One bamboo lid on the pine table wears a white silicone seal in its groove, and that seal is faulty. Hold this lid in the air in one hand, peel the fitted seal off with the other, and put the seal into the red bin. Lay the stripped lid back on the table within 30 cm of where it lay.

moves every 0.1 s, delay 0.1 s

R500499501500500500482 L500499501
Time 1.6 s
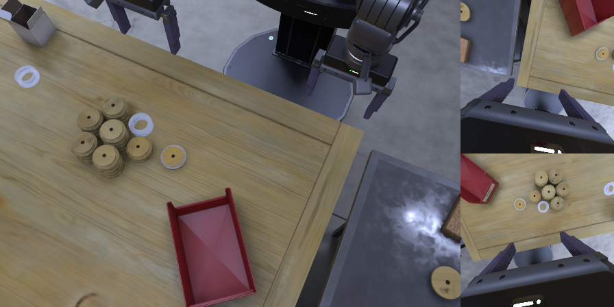C568 R454665381500600500410500544110e478592462 L550671347500600500410500543110e594587418

R500501500500499500500
R501505498499497500500
R502510494499493500500
R502515491499489500500
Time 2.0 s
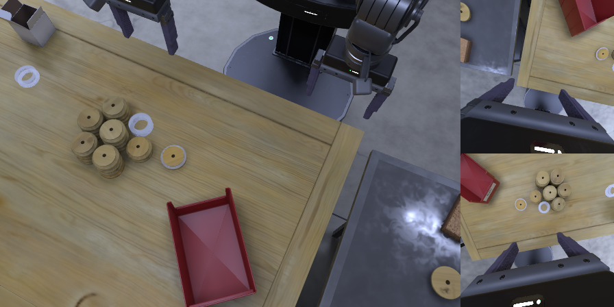C568 R454667380500600499408500540093e478592462 L550671347500600500410500543110e594588418

R502520487498486499500
R502523485497484499500
R502525484497482500500
R502526484497482500500
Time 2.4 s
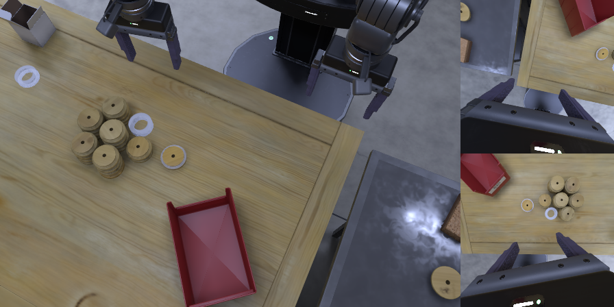C568 R454676374501600497402502519092e477595457 L550671347500600500410500543110e594588418

R503525483497482499500
R503525484497482499500
R503525484497482499500
R502525484497482500500
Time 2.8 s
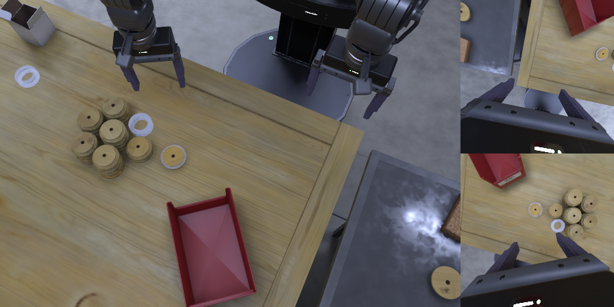C568 R455688366504600494401503490092e474600451 L550671347500600500410500543110e594587418

R502526484497483500500
R503526483497483499500
R503525484497482499500
R503525484497482500500
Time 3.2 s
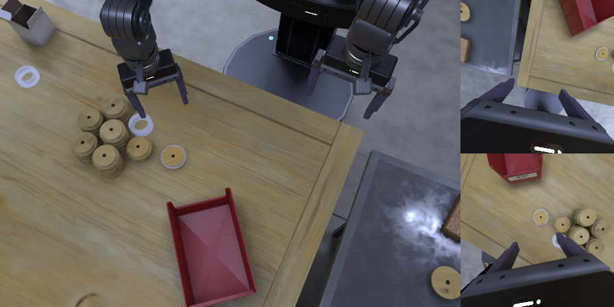C568 R456700358507599492407504464092e472608444 L550671347500600500410500543110e594587418

R502525484497482500500
R503525483497482499500
R502526484497483499500
R502526484497483500500
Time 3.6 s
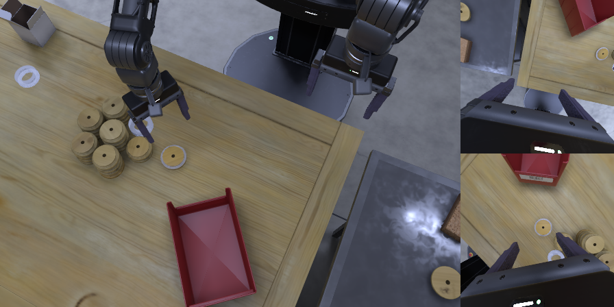C568 R458712351511599491421503439092e469618437 L550671347500600500410500543110e594587418

R503523485497483500500
R502520488497485499500
R501515491498489499500
R501510494498493500500
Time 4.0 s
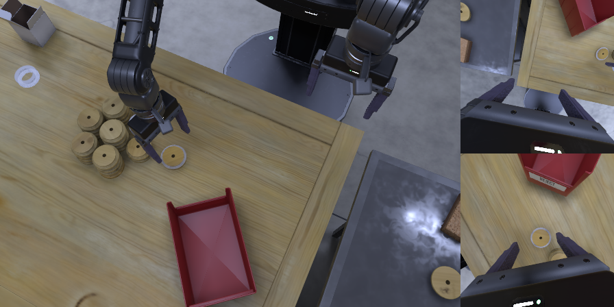C568 R458721345514599490436501423092e468630431 L550671347500600500410500543110e594587418

R501505497
hold
R500499501500500500500
hold
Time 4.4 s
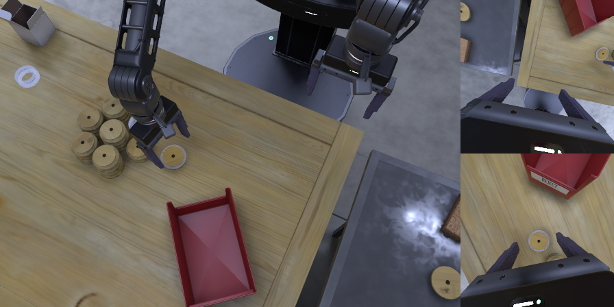C568 R458724343514598490441500419092e468633429 L550671347500600500410500543110e594587418

R501499501500500500494
R501501501
R500504501
R499510501
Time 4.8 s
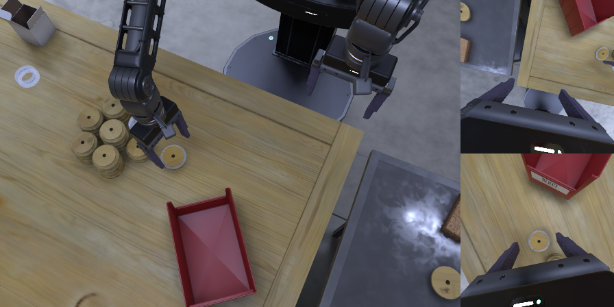C568 R459725343515598490442500419087e468634429 L550671347500600500410500543110e594587418

R499515501
R499519502
R499520501
R500520501
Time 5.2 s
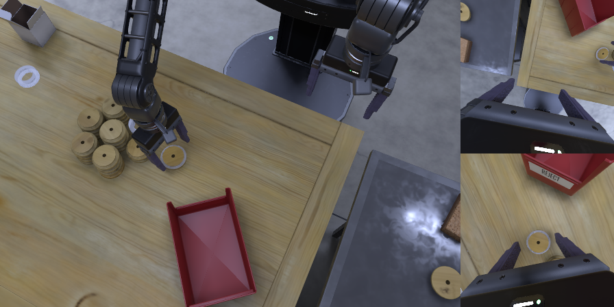C568 R458732343515598490441501419086e468637428 L550671347500600500410500543110e594587418

R500518501
R500515501
R500512501
R500509501
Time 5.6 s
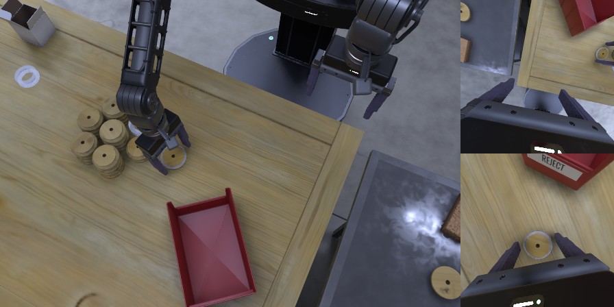C568 R458740343515598490442500419086e467642427 L550671347500600500410500543110e594587418

R500505501
R500502501
hold
hold
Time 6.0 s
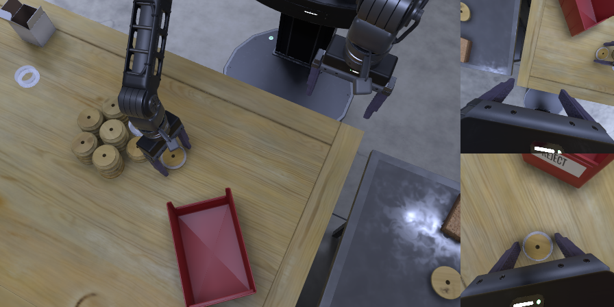C568 R458742343514598490442500419086e467644426 L550671347500600500410500543110e594587418

R500501501500500500460
R500501501500500500460
R500501501500500500460
R501501502500500500460
R501501502500500500460
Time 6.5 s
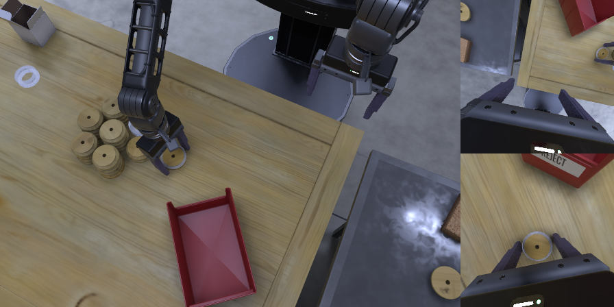C568 R458742343514598490441500419074e467644426 L550671347500600500410500543110e594588418

R501501501500500500490
R501501501500500500490
R500501501500500500490
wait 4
R501495501
R501489501
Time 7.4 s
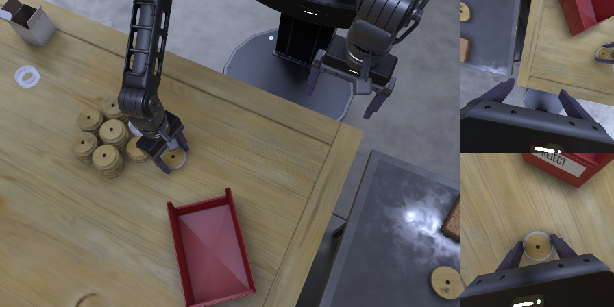C568 R458742343514598490441500419069e467644426 L550671347500600500410500543110e594588418

R502478501499499499500
R504471501498498498500 L500499501500500500460
R508466500496497497500 L494499501499500502460
R514464499495495495500 L486498500499499504460
